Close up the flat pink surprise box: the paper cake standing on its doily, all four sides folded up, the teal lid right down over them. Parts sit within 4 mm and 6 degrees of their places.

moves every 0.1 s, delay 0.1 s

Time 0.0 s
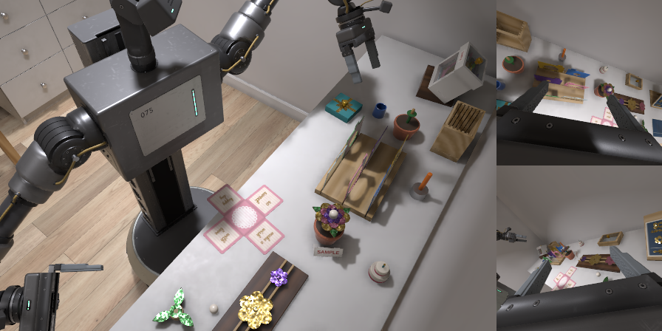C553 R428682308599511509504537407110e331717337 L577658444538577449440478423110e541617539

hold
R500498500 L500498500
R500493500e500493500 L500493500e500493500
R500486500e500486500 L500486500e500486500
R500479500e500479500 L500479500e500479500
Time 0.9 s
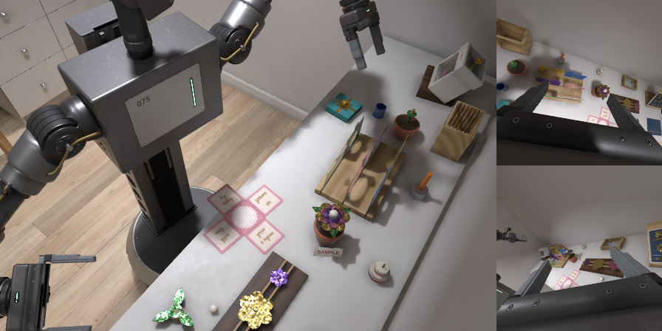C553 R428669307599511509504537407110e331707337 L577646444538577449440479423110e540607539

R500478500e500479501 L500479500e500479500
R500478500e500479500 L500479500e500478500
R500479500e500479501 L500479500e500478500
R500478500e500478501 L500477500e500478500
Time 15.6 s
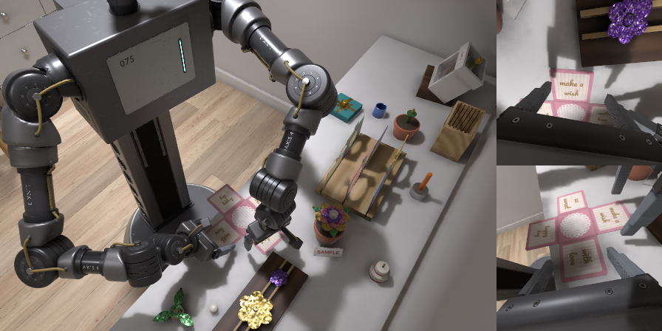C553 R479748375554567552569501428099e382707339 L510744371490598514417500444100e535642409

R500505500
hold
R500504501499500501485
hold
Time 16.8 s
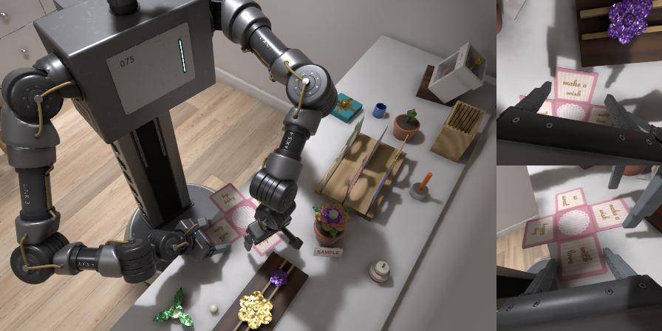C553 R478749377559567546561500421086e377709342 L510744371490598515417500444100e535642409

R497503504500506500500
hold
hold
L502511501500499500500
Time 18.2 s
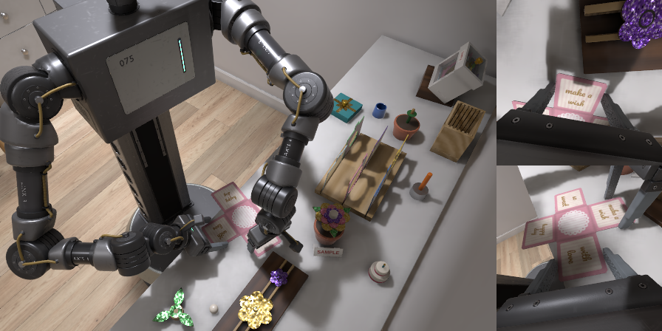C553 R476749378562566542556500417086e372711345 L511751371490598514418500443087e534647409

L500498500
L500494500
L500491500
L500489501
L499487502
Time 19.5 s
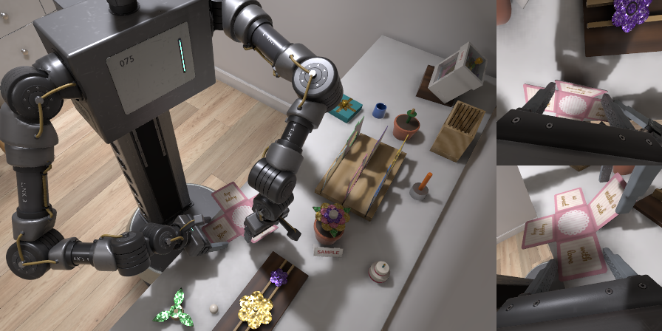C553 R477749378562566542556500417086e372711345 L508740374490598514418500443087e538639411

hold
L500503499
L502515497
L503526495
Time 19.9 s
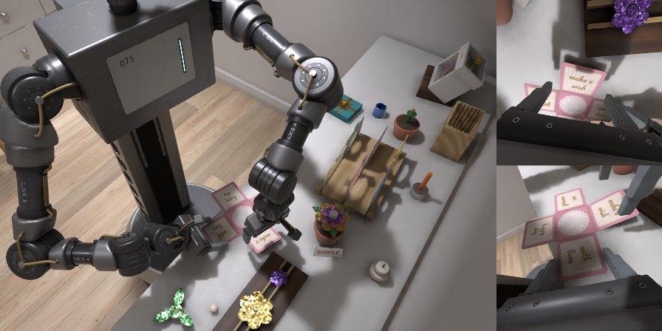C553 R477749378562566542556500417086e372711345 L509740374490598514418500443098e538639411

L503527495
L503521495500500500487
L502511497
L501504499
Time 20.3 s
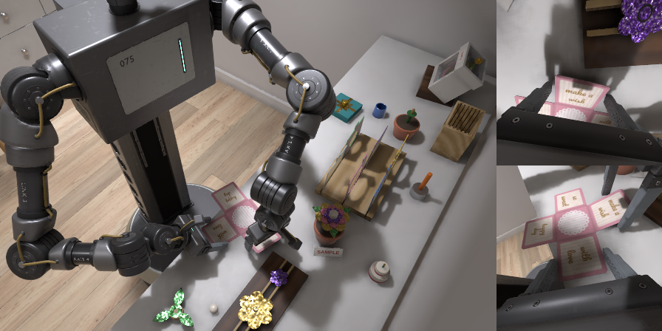C553 R477749378562566542556500417086e372711345 L510748372490598515418500443098e535646410

hold
L500500500
L499496501
L498490503
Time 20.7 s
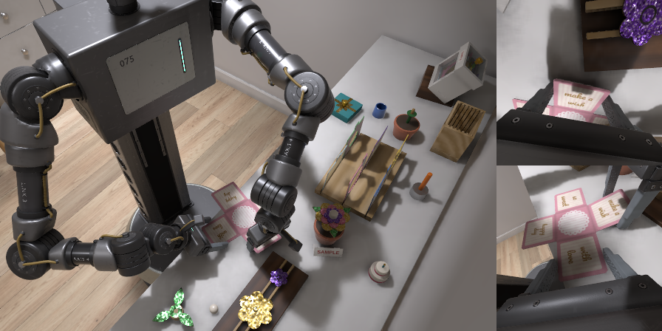C553 R477749378562566542556500417086e372711345 L510750372490598515418500443087e534647410

L496484505e506485503
L495480508499500500500e509481503
R499503500 L493480510495500497500e514482509
L492482512490499493500e517485512
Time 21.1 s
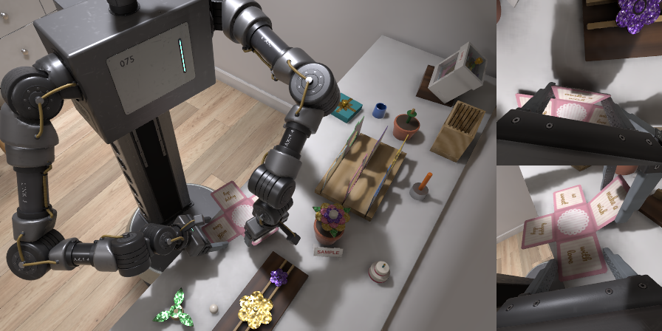C553 R477749378562566543557500418086e373711345 L508744374491599513417500443087e537642410

L490486514485499489500e515486512
L489489515480499486500e508490506
L488493516478499485500e498493497
L487495517477498485500e485499488
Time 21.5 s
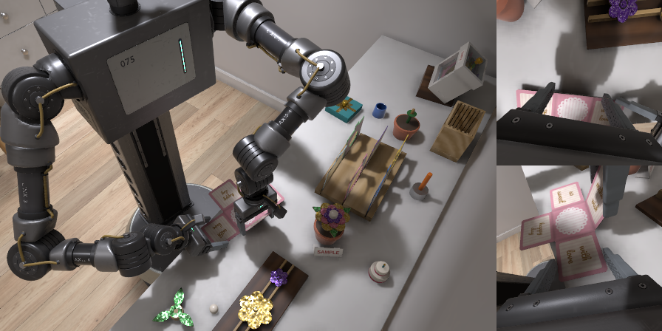C553 R476749378561566543558500418086e373711345 L505739380508599490417501444088e542636414

L487499518477498484500
L487502516479499486511
L490502510486500491500
hold
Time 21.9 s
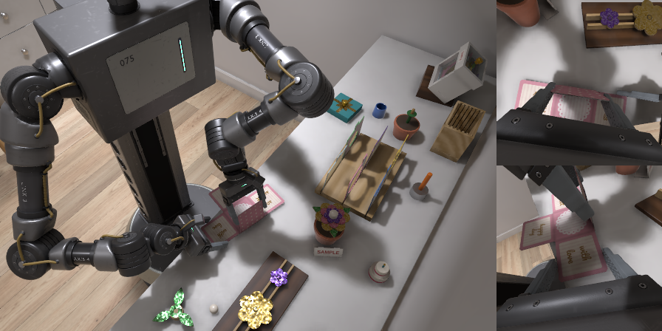C553 R476749378562566543557500418086e373710345 L500738387527588461418500443090e531638407

hold
L504502498502499500500
L511505487509499505500e526491515
L519508474516499511500e544487527
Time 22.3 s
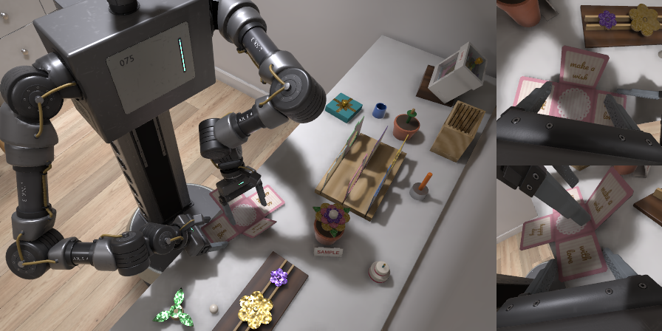C553 R476749378562566542556500417086e372711345 L500739387528588461418500443099e526640404

L526509463522500516500
L530510458524501518500
L527508461523501518500
L522505466519500516500
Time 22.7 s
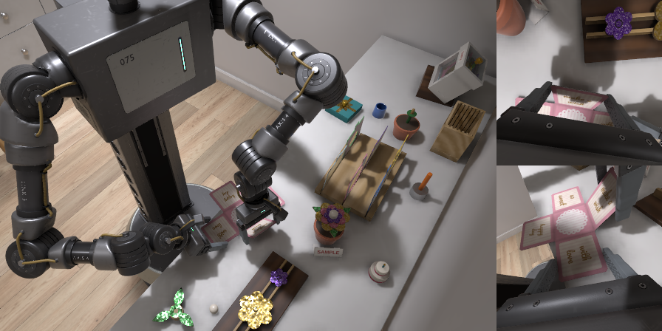C553 R476749378562566542556500417086e372710345 L510743372509599490418502442099e540637412

L504503475512500510500
L486501480
L480499490501500501500
L485496500501500501500
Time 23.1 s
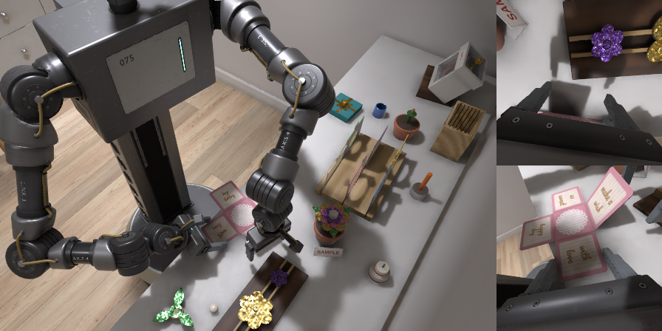C553 R476749378562566542556500417086e372710346 L510743362497600504418500443099e533640408

L491491510503500502500
L490483515505500503500
L486479521507500505500
L482480525508500506500
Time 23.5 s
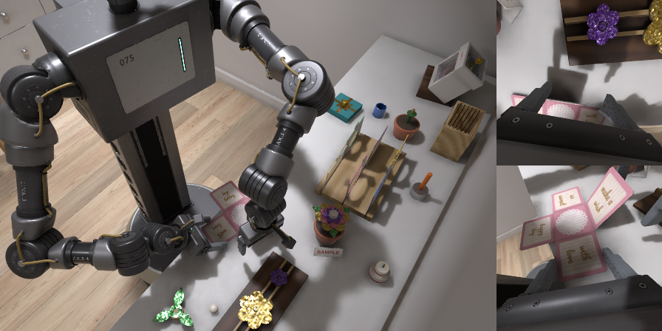C553 R476749378562566542556500417086e372710346 L505739367494599509418500443099e532638407

L479487530509500507500
L478495532510500507500e505500503
L478506531511500507500e500508500
L479515529511500507500
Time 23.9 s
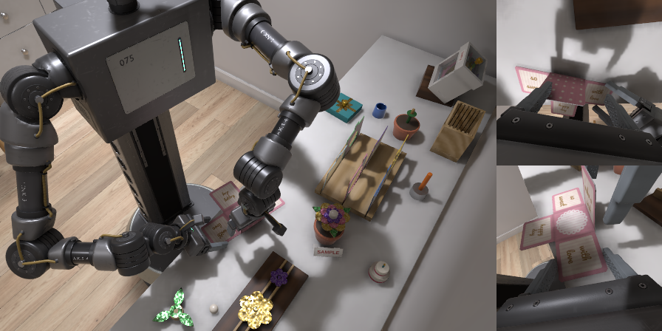C553 R476749378562566542556500417086e372710345 L498734377486597520418500443099e535636409

L482524525510500507500
L486529520509500507500
L490526514506500505500
L494518507
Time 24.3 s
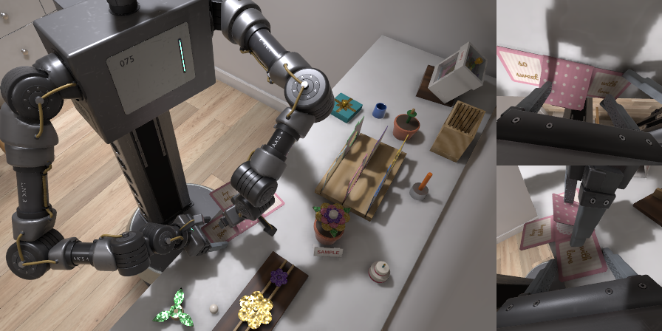C553 R476749378562566542556500417086e372711345 L490744388476591534418500443099e534644409

L498509503
hold
L501501500
hold
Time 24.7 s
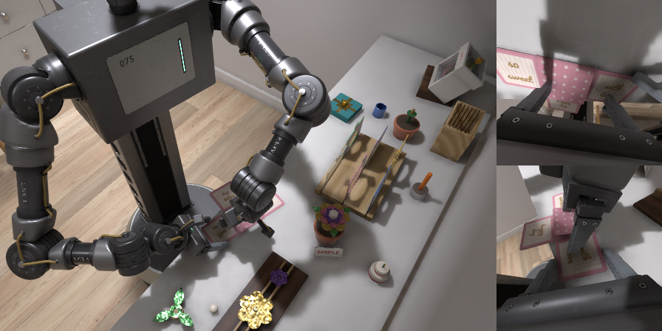C553 R476749378562566542556500417086e372711345 L489747390476591535418500443099e533649409

hold
L504490495499500499500
L507479490497500498500
L512470483494500496500
L515469478491500494500
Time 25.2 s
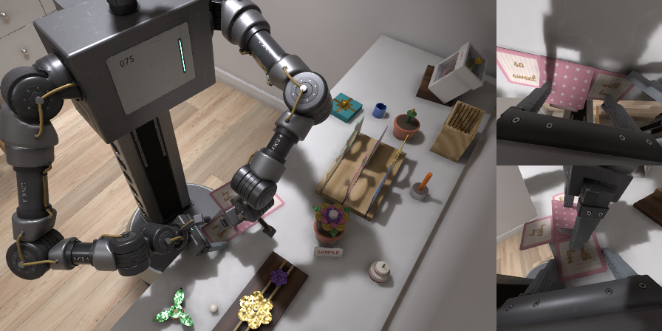C553 R476749378562566542556500417086e372711345 L490743388477592533418500443099e534645409

L520474472489500492500
L522481469490500493500
L519480474494500495500
L511477486497500497500
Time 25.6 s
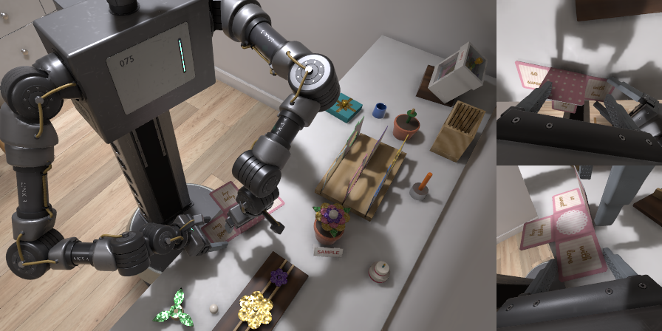C553 R476749378562566542556500417086e372711345 L498733378486597520418500443099e535635409

L495484513494500496500
L481497539490500493500e520492515
L474507555487500491500e516499512
L473514557487500491500
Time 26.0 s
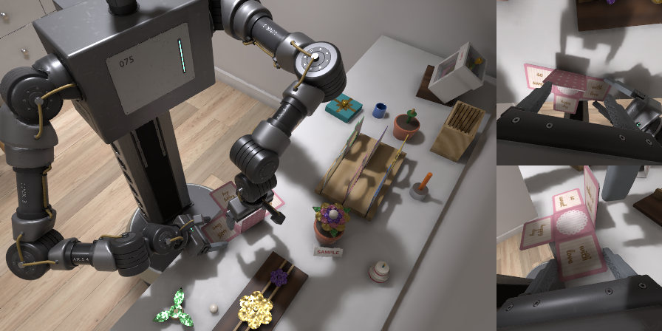C553 R476749378562566542556500417086e372711345 L498727378491599514418500443099e539629412

L473523554488500492500
L474531550489500492500
L479532541491500494500
L484530532493500495500
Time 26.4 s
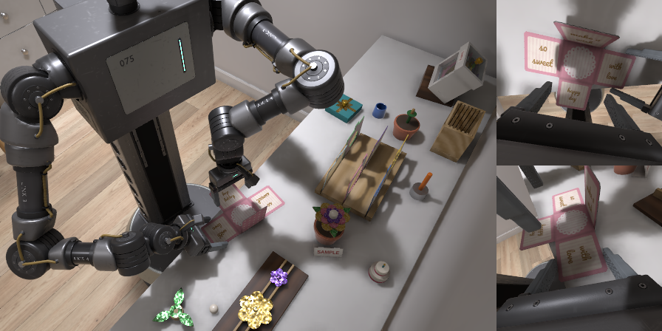C553 R476749378562566542556500417086e372711345 L487735403505600494418500442099e536637410

L491522520495500497500
L494514511497500498500
L498506504
hold
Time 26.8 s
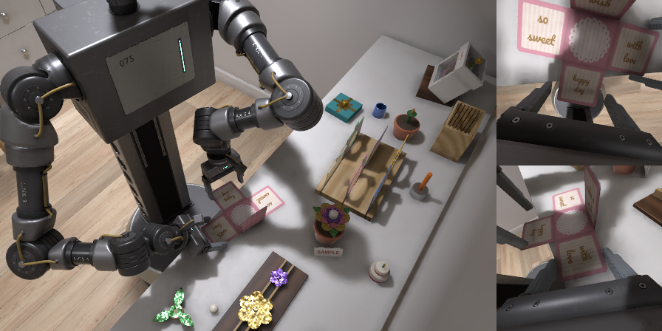C553 R476749378562566542556500417086e372711345 L482745412509599486418500442099e526648405

hold
hold
hold
L499508501500499500500
L498516501500498499497
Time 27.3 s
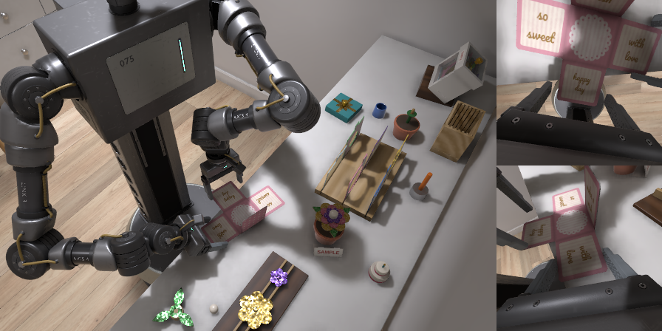C553 R476749378562566542556500417086e372711345 L482745413510599486418500442099e525649404

L498517501
L499511500500499500500
L501505500
L501502500500500500486
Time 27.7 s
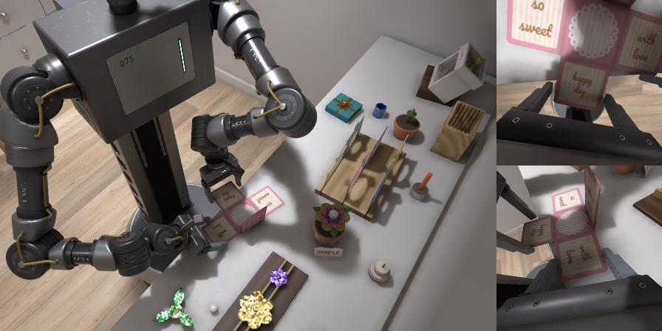C553 R476749378562566542556500417086e372711345 L481751413511598486420500441096e524654405

hold
hold
hold
L500500501500500500494
L500498501
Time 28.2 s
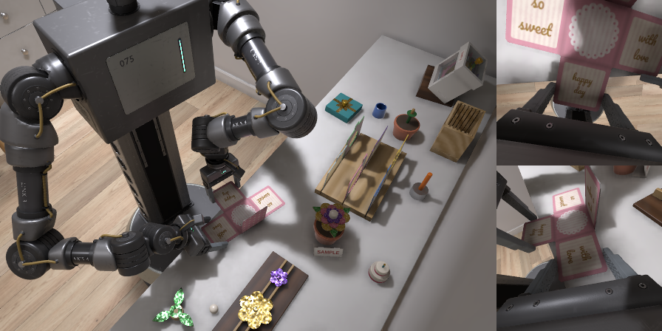C553 R476749378562566542556500417086e372711345 L481751413511598486420500441087e524654405

L500495501
L500492500
L500490500
L501488499e499486496
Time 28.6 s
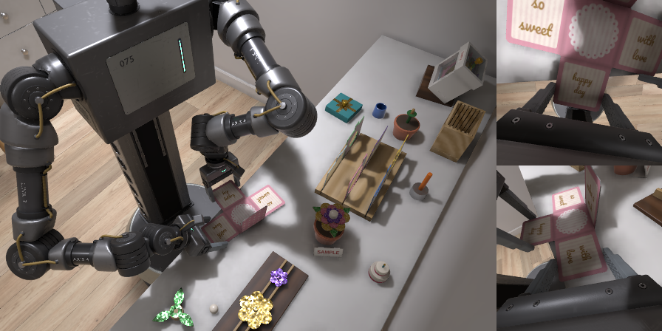C553 R476749378562566542556501417086e372711345 L481749413511599487420501441087e524653405

L502486499
L503485497
L504485495
L505484494
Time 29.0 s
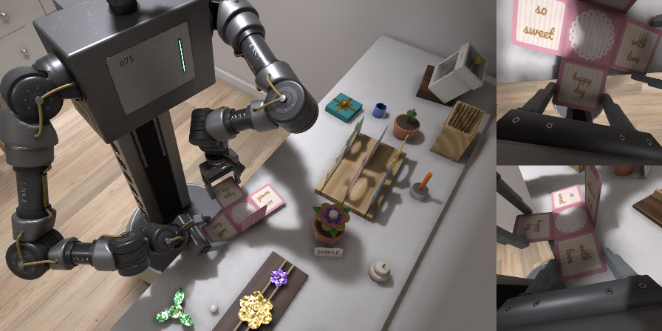C553 R476749378563566542556500417086e372711345 L481744413511599487419501441087e524648404

L505486493499499500511
L504491495
L502496497
hold
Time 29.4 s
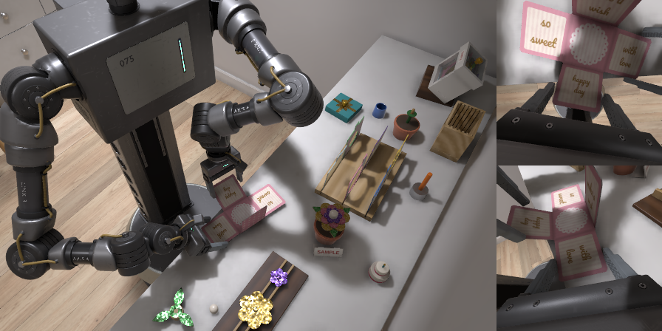C553 R476749378562566542556500417086e372711345 L483740411511599487419501441089e526642404

L500502500
L499514502
L497526504
L496528505
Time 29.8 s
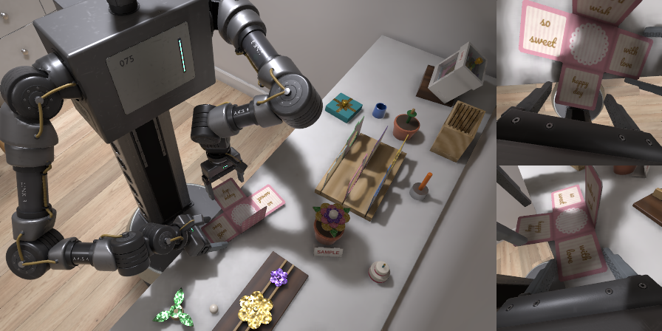C553 R476749378562566542556500417086e372711345 L483743411511598486420501440098e526644404

L497520505500500500487
L498511503
hold
hold
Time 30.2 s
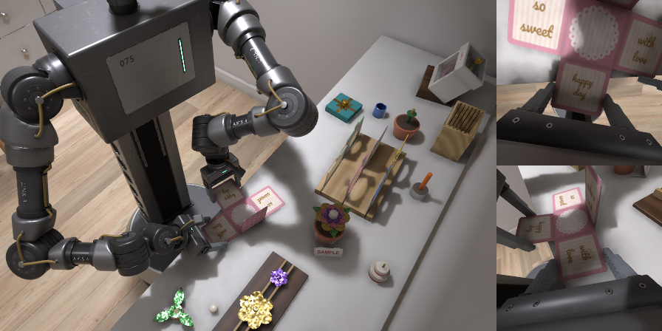C553 R476749378562566542556500417086e372711345 L481750413511598486420501440087e525653405

L500499500
L501495499
L502490497
L504484494
L506481492501500501500
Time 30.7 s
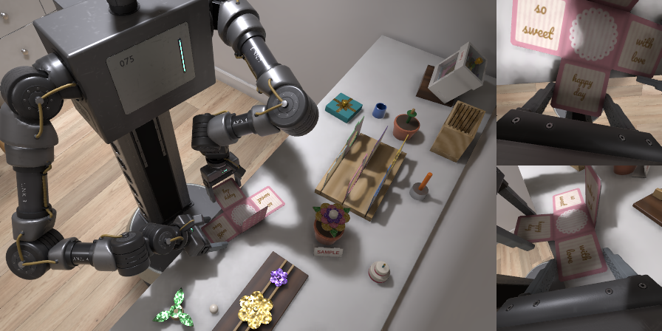C553 R476749378562566542556500417086e372711345 L482748412511598487420501441087e525651405

L508481489504500504500
L510483487509499507500
L512486485515498512500e539479525
L513489484520499515500e535486525
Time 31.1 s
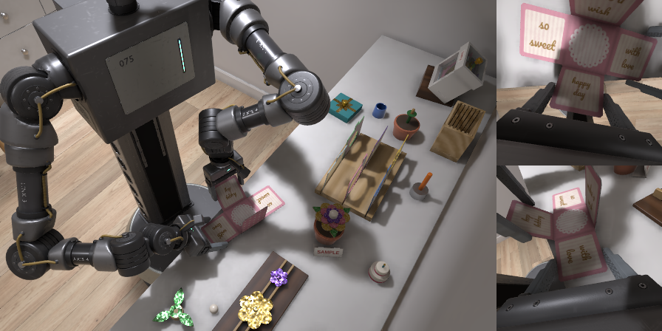C553 R476749378562566542556500417086e372711345 L484742409508599491419501441088e533643408

L514492482521499517500e528494522
L513496482522499518500
L514500482523499517500
L513501483521499516511
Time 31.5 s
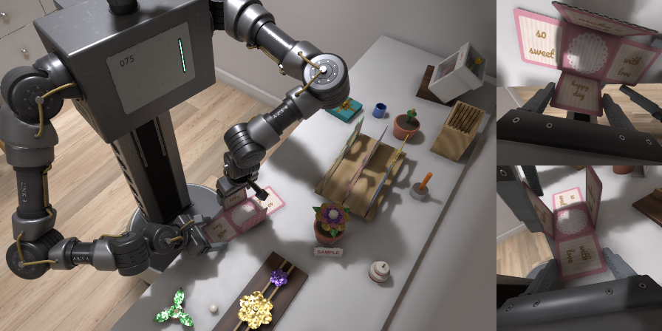C553 R476749378562566541555500417086e372711345 L489738402485596522419501441087e544640416

L508502489514499510500
L504501495
hold
L499501503498499499500
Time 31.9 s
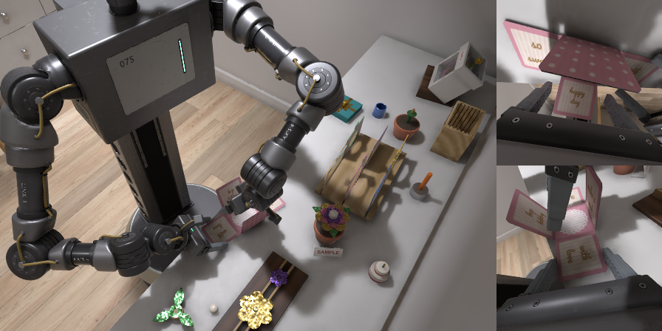C553 R476749378562566542556500417086e372711345 L492738398471586541419501441098e540643413

L489505515491500493500
L478508529483500487500
L470509539478500484500
L469509541477500483500e483508487
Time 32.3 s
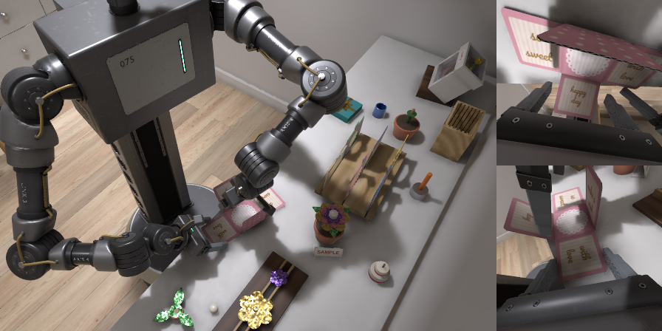C553 R476749378562566542556500417086e372711345 L488740403479593531419501441098e543644416

L473507535479500485500
L476504525483500488500
L478502506490500494500
L478501489
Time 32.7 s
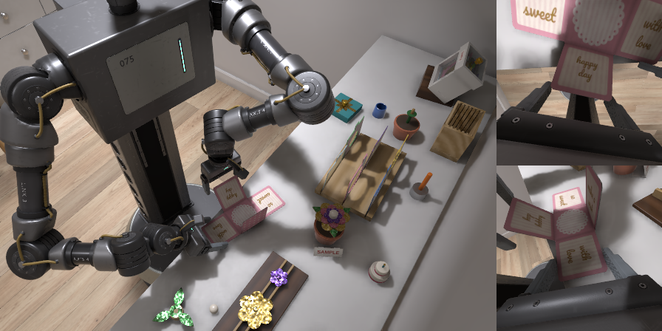C553 R476749378562566542556500417086e372711345 L477743418499600503420501441098e533648408

L488499483
L499495487
L509488487499500499500
L513481484
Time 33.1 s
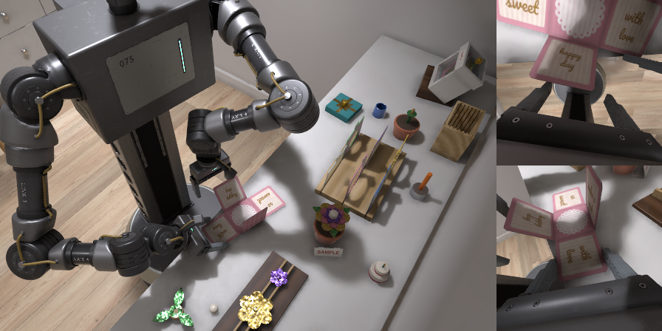C553 R476749378562566542556500417086e372711345 L472742413501600499419500441098e526647404

L517479478499500499500
L520481473499500499500
L524488469498500498500
L525496467e514487509
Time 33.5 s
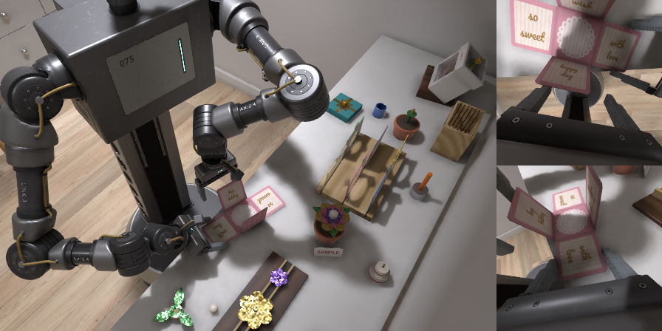C553 R476749378562566542556500417086e372711345 L478735405502600498419501441098e531638406

L525507468498500499500
L523516470497500498500
L519525474
L516529479498500499500
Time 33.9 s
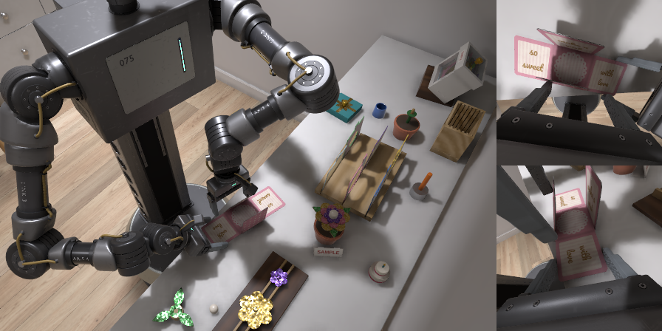C553 R476749378562566542556500417086e372711345 L488736392504600495419501441098e535637409

L511527487
L506519493
L502510497
L500504499
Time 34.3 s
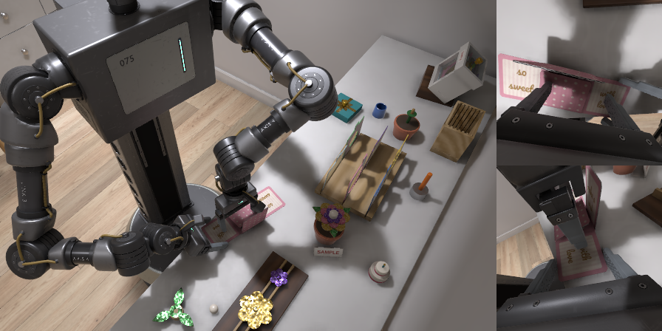C553 R476749378562566542555500417086e372711345 L492746386505600494419500441098e536645410

hold
L500500500
hold
L498492503
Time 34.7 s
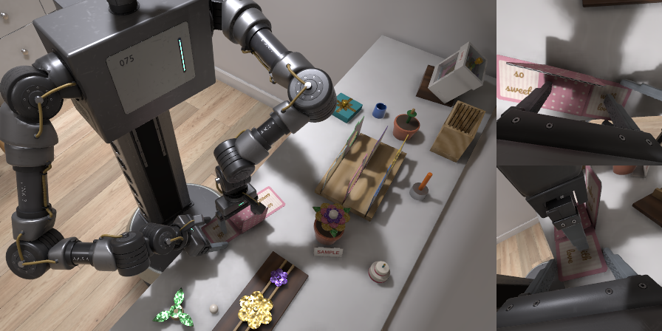C553 R476749378562566542555500417086e372711345 L492747386505600493419500441098e536646410

L494479508
L489469514501500500500
L485467521502500501500
L480473526502500502500e494479495
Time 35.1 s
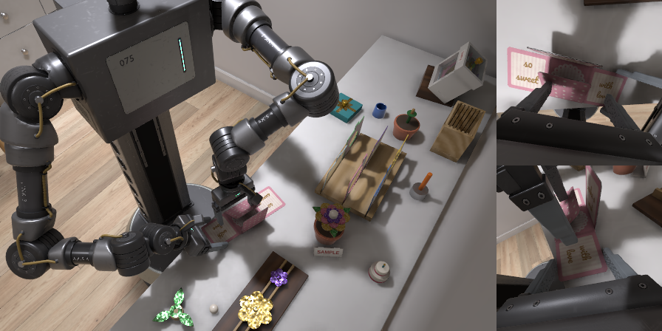C553 R476749378562566542556500417086e372711345 L489739390505600494419500441098e536641410

L477482531502500502500
L478484529502500501500
L484477521
R500503501499500501513 L494467510498508504460
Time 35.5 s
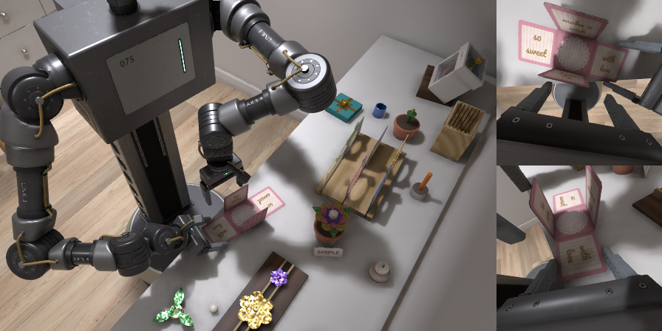C553 R476749378562566542556500417086e372711345 L481730401503600496420500441098e533634408

L505457499492521510460
R500502501 L512456494487531514460
L515462492483535515460
R499498503 L514474493480535513464
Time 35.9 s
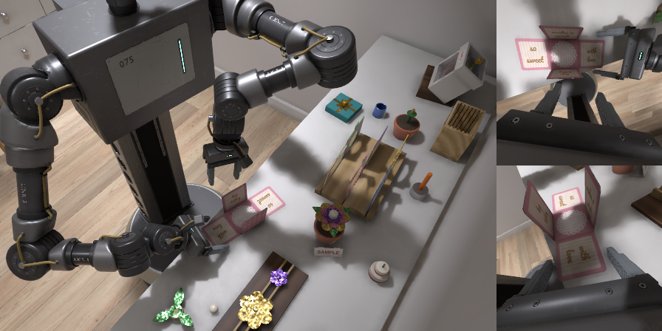C553 R476749377562567541555500417100e373711345 L483714401487598485407483469057e544624417

R499492502 L513484492477534511500
R499485500498499504500e503498496 L513497491475533510500e545542573
R497481498494498510500e527484477 L514510491474531508500
R495484498491497514500e539474465 L514522493472529507500
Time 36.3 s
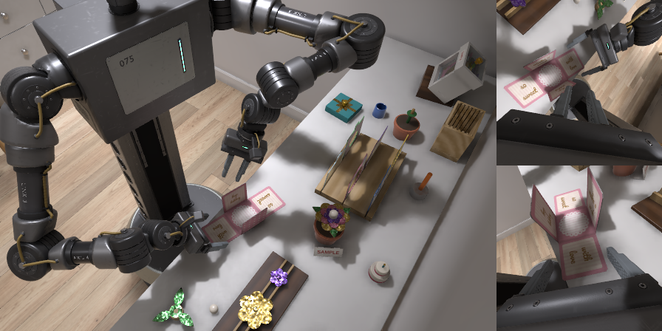C553 R476745378560570540556500417099e374710344 L488709398461586468408467522028e566634445

R494494496490497514500e537472466 L514534494471527506500
R494502496492497511500e530476476 L514544494470524505500
R496504497495498508500e520483485 L512554494471521503500
R496504498497499505500e512489491 L511559495472518502500
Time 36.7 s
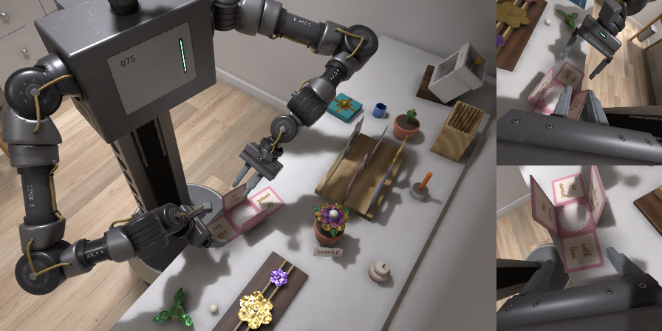C553 R474743377545583533559500419099e387701332 L493723395441567455426477564028e572657471

Re506495496 L509555496476514501500
L507546498482510501500
L503529499489505500500
L501517499495502500500
